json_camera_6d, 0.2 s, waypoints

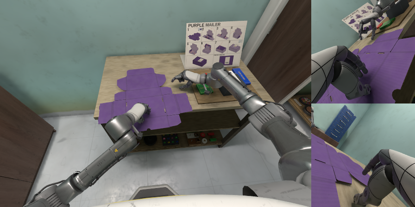R 136 -123 866, -58 30 76, -73 -60 -32, 34, tips 13 16 135, 16 86 136, 6 47 80, -11 43 72. L -56 68 743, 15 32 93, -42 88 -23, 27, tips 15 -29 134, 25 -72 135, 6 -72 136, -11 -73 131. Base. Head -5 52. Camera 1476, 0 -61 -79
{"right": {"position": [0.136, -0.123, 0.866], "rotation": [-0.355, 0.741, -0.569, -0.735, -0.598, -0.320], "gripper": 0.034, "thumb": [0.013, 0.016, 0.135], "index": [0.016, 0.086, 0.136], "middle": [0.006, 0.047, 0.080], "ring": [-0.011, 0.043, 0.072]}, "left": {"position": [-0.056, 0.068, 0.743], "rotation": [0.893, 0.360, -0.271, -0.423, 0.876, -0.231], "gripper": 0.027, "thumb": [0.015, -0.029, 0.134], "index": [0.025, -0.072, 0.135], "middle": [0.006, -0.072, 0.136], "ring": [-0.011, -0.073, 0.131]}, "base": [0.000, 0.000, 0.000], "head": [-0.092, 0.915]}

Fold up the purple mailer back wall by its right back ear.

{"right": {"position": [0.136, -0.122, 0.866], "rotation": [-0.355, 0.740, -0.571, -0.735, -0.599, -0.318], "gripper": 0.035, "thumb": [0.013, 0.016, 0.135], "index": [0.016, 0.086, 0.136], "middle": [0.006, 0.047, 0.080], "ring": [-0.011, 0.043, 0.071]}, "left": {"position": [-0.057, 0.076, 0.752], "rotation": [0.892, 0.361, -0.273, -0.425, 0.875, -0.231], "gripper": 0.027, "thumb": [0.015, -0.028, 0.134], "index": [0.025, -0.072, 0.135], "middle": [0.006, -0.072, 0.136], "ring": [-0.011, -0.073, 0.131]}, "base": [0.000, 0.000, 0.000], "head": [-0.091, 0.915]}
